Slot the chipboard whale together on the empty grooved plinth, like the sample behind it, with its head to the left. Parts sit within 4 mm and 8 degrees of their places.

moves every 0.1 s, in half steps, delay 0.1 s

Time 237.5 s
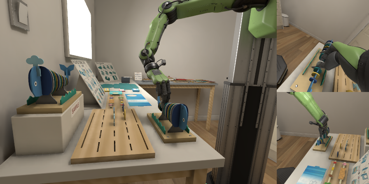C510 R530532404520598496524491403001t515540624i520557625m503556624r490540566e537427459

Rt500497499i500502500m500503500
Rt499498500i501502500m500503500
Rt499498501i501502500m500503501
Rt499499501i501501501
Rt499499501m500501501
hold
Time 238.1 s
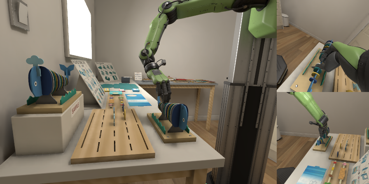C510 R530532404520598496524491403009t514536624i521560625m504560625r490540566e537427459

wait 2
R500494500
R500480500e500480500
R500464500e500464500
R502456500e500456500
R502458500e500458500
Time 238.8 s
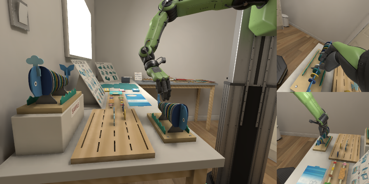C510 R530528404520598496524491403009t514536624i521560625m504561625r490540566e537423459

R502470502e500468500
R502486502
R500498500
hold
hold
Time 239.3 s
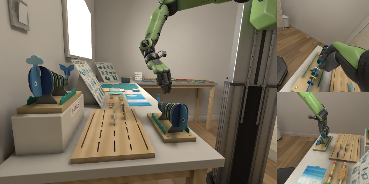C510 R530521404520598496524491403009t514536624i521560625m504561625r490540566e537417459

hold
R485504504502514500500t501496500i503502500m502501500
R468512509504530499500
R453518514504544499500t501497500i502501500
R442524521504554499500m501500500
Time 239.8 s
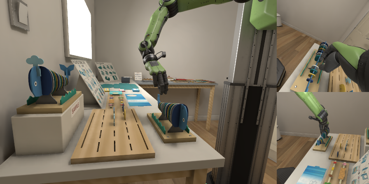C510 R527522405520598496514493401013t514533624i523561625m505561625r490540566e538419461

R437526524504558499500
R435524524506560499500
R437522526506560499500
R437522528504560499500
R438522530502558500500
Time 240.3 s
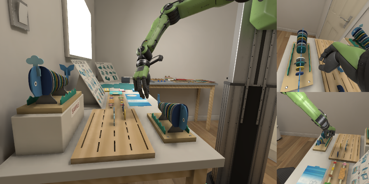C510 R508529412518598490457498410014t515532624i524561625m506562625r490540566e542426467

R440520533502558500500
R441516535502558500500
R443514537502558500500
R444512541500558502500
R450508544497558504500
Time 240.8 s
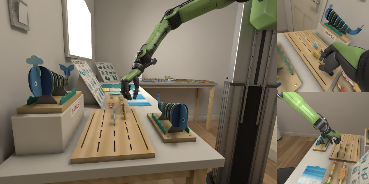C510 R492534421511598483417500445014t515532624i524561625m506562625r490540566e545432470

R459506542497552504500
R470504536499542504500
R480504525500530502500
R487504516500520502500
R493502507500510502500
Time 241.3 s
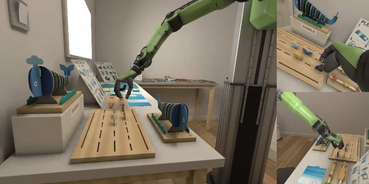C510 R483535430502598478402497479014t515532624i524561625m506562625r490540566e547435472

hold
R502498502500500500500
hold
hold
hold
R500504498
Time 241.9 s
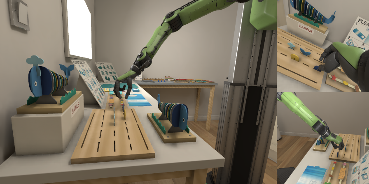C510 R482535431500598478401497484014t515532624i524561625m506562625r490540566e547435472

R500518498e504522501
R500534500e502536500
R500544500e500544500
R498542500e500542500
R500530500e500530500
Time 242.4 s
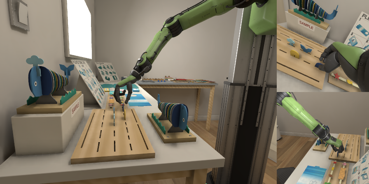C510 R483543431500598478401496484014t515532624i524561625m506562625r490540566e547441472

R500512500
hold
hold
hold
hold
Rt500505500i498498500m499497500
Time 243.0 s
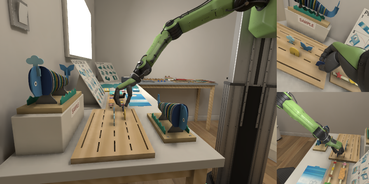C510 R482546431500598478401496484014t515532624i524561625m506562625r490540566e547445472

Ri498497500
Rt501505500
Rt501507499i499496499m499497500
Rt501506499i499495499m499497500
Rm499497499
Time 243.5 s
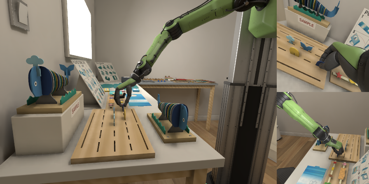C510 R482546431500598478401496484004t515539624i522558625m505558625r490540566e547445472

Rt501504499i499495498m499496499
Rt501507498i499495498
Rt501508497i500495498m500496499
Rt501510497i500495498m500495498
Rt501511496m501495497
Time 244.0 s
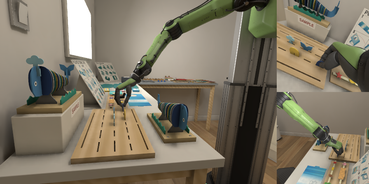C510 R482546431500598478401496484000t516541624i521555625m504555625r490540566e547445472

Rt501512495i500495498
R500498498
R500488498e500490500
R500472500e500474500
R502458500e500458500
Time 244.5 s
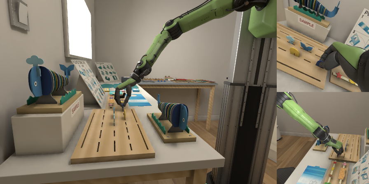C510 R482545431500598478401496484000t516542623i522555625m504555624r490540566e547444472

R502454500e500454500
R502458500e500458500
R502470500e502472500
R500486500e502488500
Re502500500
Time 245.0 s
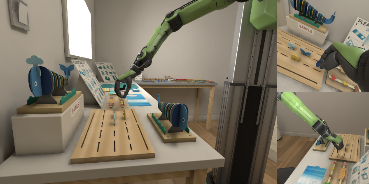C510 R483534431500598478401496484000t516542623i522556625m504555624r490540566e547434472

hold
hold
hold
R511496486500486498500
R521494471501470496500
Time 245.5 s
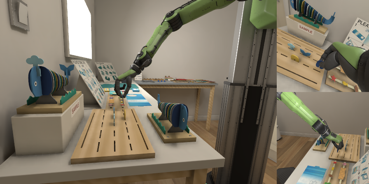C510 R483534431500598478402497483000t516542623i522556625m504555624r490540566e547434472

R533490461501456494500
R542486454501448494500
R549484451501442496500
R551482452498442498500
R556480455498442498500
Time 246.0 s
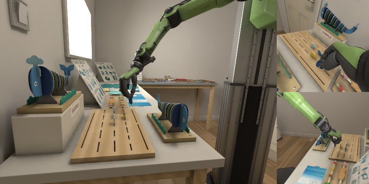C510 R493531419514598482419501442000t516542623i522556625m504555624r490540566e545430470

R558476457496442497500
R560474459496442499500
R561474460494442499500
R563474462494442501500
R565472464492442501500
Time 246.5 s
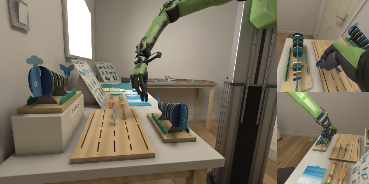C510 R509525408522597489461498408000t516542623i522556625m504555624r490540566e541424466

R566470468492444501500
R565472472492446501500
R560476478492450501500
R551480484494458501500
R534486489496470501500
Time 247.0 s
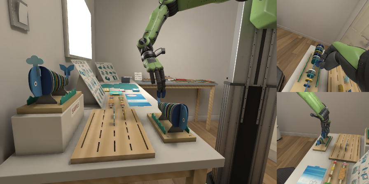C510 R525519401525597493505492400000t516542623i522556625m504555624r490540566e538417460

R523490496496482501500
R512496498498492500500
R506498499500496500500
R502498500500498500500
hold
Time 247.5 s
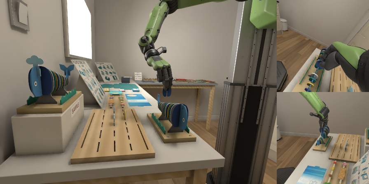C510 R530517400525597495522489403000t516542623i522556625m504555624r490540566e536415457

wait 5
R502510498e500510500
R502526500e500526500
R500542500e500540502
R498550500e500546502
R498550498e500546500
